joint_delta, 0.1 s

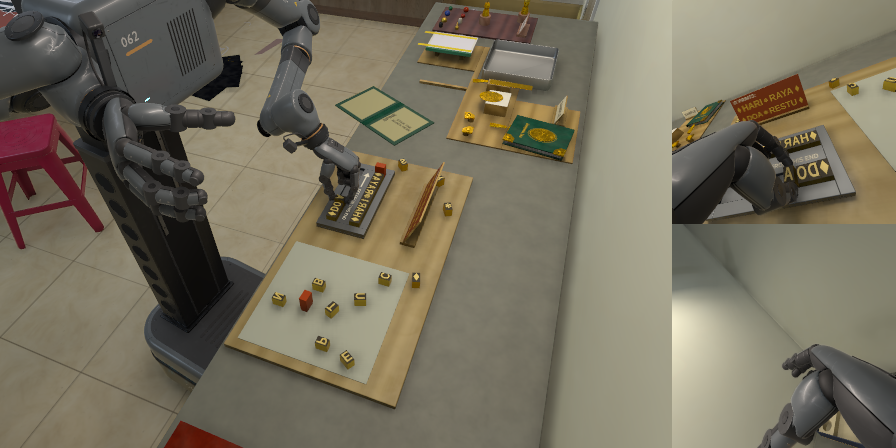R joints -38 95 63 140 -143 59 -21, 514 -279 522, 89 43 -12, 44 -90 4, 96, tips 17 -13 122, 29 106 123, 6 107 125, -18 107 121. L joints 1 55 -59 132 -10 -76 105, 393 147 47, 6 -21 -98, -90 -44 4, 9, tips 17 -27 123, 25 -63 125, 6 -44 68, -13 -41 60. Torso joints 713. Camera 864 -556 849, -39 56 -73, 85 53 -5

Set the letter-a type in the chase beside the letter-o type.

L499499499496498503501491t501496499i500505498m500500500r500500500
